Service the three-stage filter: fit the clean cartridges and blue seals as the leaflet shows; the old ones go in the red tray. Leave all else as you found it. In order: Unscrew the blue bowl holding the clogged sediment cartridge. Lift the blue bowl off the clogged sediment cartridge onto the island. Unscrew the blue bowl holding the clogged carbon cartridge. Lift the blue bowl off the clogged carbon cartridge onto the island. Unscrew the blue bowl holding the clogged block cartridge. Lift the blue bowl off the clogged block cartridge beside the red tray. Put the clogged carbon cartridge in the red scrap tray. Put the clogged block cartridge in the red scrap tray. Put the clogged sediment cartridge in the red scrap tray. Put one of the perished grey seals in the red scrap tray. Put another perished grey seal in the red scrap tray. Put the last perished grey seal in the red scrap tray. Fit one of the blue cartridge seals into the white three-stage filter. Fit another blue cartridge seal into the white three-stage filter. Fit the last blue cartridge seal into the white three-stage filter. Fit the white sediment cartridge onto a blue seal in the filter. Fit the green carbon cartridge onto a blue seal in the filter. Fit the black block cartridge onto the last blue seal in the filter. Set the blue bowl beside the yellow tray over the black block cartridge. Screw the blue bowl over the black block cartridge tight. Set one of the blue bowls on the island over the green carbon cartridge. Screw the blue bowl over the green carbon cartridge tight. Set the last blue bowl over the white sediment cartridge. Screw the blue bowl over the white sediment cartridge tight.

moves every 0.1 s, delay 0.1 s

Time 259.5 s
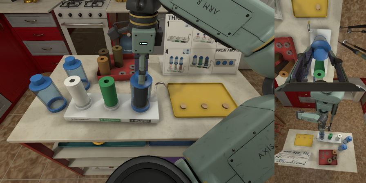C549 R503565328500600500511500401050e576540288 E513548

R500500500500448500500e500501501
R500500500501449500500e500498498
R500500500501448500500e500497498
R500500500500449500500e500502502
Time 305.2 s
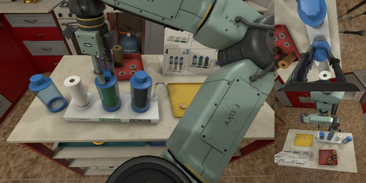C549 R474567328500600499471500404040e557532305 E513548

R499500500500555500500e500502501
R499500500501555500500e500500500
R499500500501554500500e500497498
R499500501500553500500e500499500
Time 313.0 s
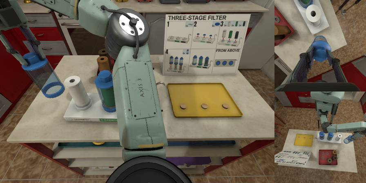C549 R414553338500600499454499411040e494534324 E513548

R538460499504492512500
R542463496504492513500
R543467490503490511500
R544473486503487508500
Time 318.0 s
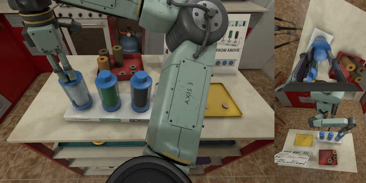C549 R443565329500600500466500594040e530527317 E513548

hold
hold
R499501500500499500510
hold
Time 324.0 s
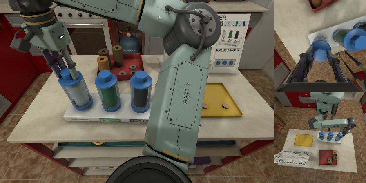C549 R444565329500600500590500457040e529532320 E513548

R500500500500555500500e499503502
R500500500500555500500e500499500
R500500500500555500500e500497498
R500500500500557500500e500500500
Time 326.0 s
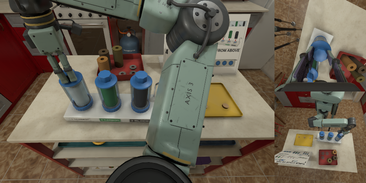C549 R444566329500600500467500594040e530528318 E513548

hold
hold
R500500500500500500510
hold
hold
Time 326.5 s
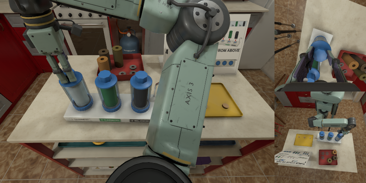C549 R444566329500600500470500595041e530528318 E513548

hold
R500500500500488500500
R500500500500467500500
R500500500500453500500
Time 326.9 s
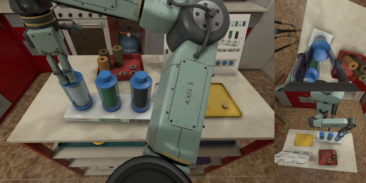C549 R444566329500600500463500593050e530528318 E513548

R499500500500448500500e493526517
R500500500500447500500
R500500500500448500500e494518511
R500500500500447500500e497508505
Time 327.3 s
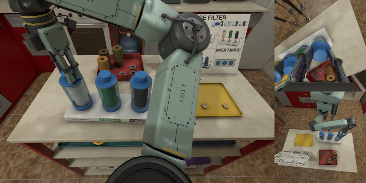C549 R444566329500600500410500544050e527538325 E513548

R500500500500447500500e500498499
R500500500500447500500e501498499
R500500500500448500500e500502501
R500501500500447500500e500500500
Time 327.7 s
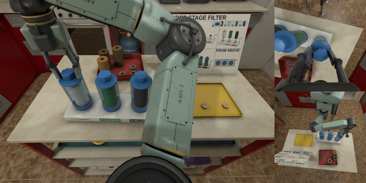C549 R444566329500600500405500468050e527540326 E513548

R500501500500448500500e500501500
R500500500500447500500e500500500
R500500500500446500500e500500500
R500500500500448500500e500501501
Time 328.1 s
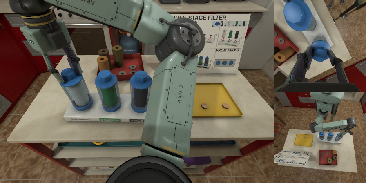C549 R444566329500600500457500410050e526540326 E513548

R500500500500448500500e501500500
R500500500500448500500e500502501
R500500500500447500500e500500500
R500500500500447500500e502496497
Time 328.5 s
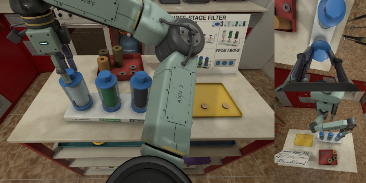C549 R444566329500600500533500405050e526541326 E513548

R500499500500447500500e501499499
R500499500500448500500e500500500
R499500500500447500500e500500500
R500501500500446500500e500502501
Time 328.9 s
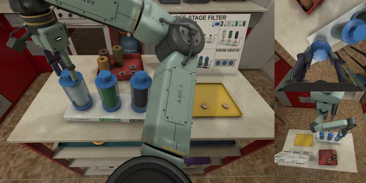C549 R443566329500600500590500456050e526540326 E513548

R500500500500446500500e501500500
R500500500500447500500e500502501
R500500500500448500500e500500500
R500500500500447500500e500500500
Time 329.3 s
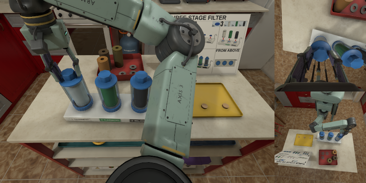C549 R444566329500600500594500533050e526541326 E513548

R500500500500446500500e500501500
R500500500500459500500
R500500500500480500500
hold
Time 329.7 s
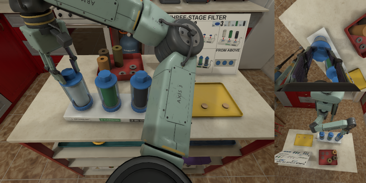C549 R443565329500600500549500587050e526541327 E513548

hold
hold
hold
R500500500500500500480
hold
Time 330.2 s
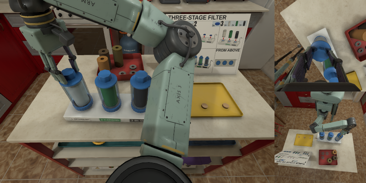C549 R443566329500600500545500589050e526542327 E513548

hold
hold
hold
hold
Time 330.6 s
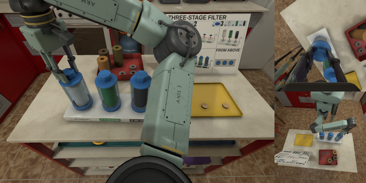C549 R444565329500600500545500589041e526542327 E513548

hold
hold
R500500500500507500500
R500500500500521500500
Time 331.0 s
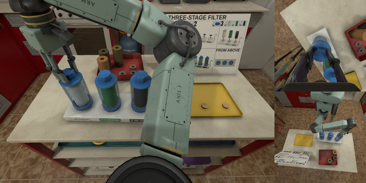C549 R444565329500600500546500589040e526542327 E513548

R500500500500536500500
R500500500500547500500e508477486
R500500500500553500500
R500500500500557500500e505483489
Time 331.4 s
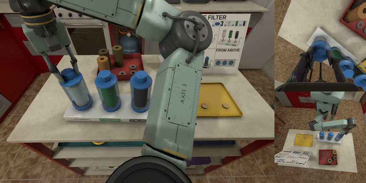C549 R444566329500600500586500551040e528536323 E513548

R500500500500557500500e501494496
R500500500500556500500e500499499
R500500500500556500500e500501501
R500500500500557500500e499503503
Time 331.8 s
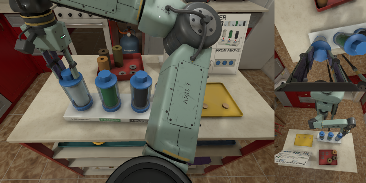C549 R444566329500600500596500470040e529532320 E513548

R499500500500557500500e500498499
R499500500500557500500e500498498
R499500500500557500500e500502501
R500500500500557500500e500502502
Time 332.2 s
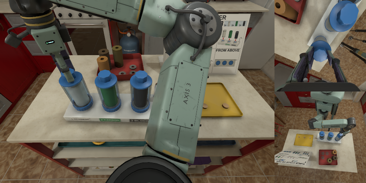C549 R444566329500600500542500409040e529531320 E513548

R500500500500557500500e500500500
R499500500500557500500e500501501
R499500500500556500500e500499499
R499500500500556500500e501498498
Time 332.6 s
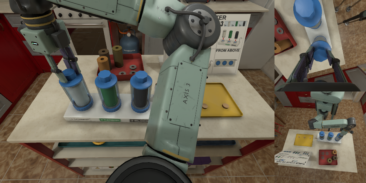C549 R444566328500600500461500408040e529532321 E513548

R500500500500557500500e501500500
R500500500500555500500e500503502
R500500500500557500500e500503502
R500500500500556500500e501499499
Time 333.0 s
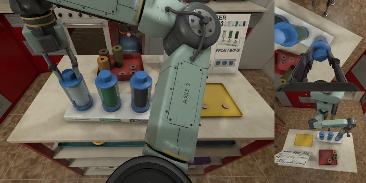C549 R444566328500600500409500458040e529532321 E513548

R500500500500557500500e501499499
R500500500500556500500e500501500
R500500500500557500500e501499499
R500500500500555500500e501498499
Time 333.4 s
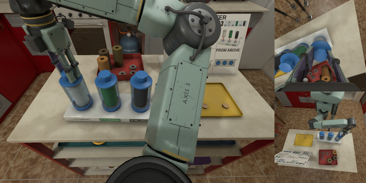C549 R444566328500600500413500549040e529532321 E513548

R500500500500551500500e502495497
R500500500500543500500
R500500500500529500500
R500500500500513500500
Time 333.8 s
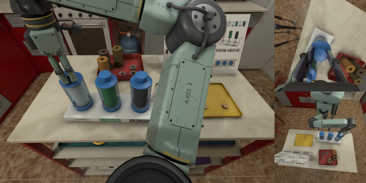C549 R444567329500600500458500591040e530529319 E513548

R500500500500503500500
hold
hold
R500500500500500500510
hold
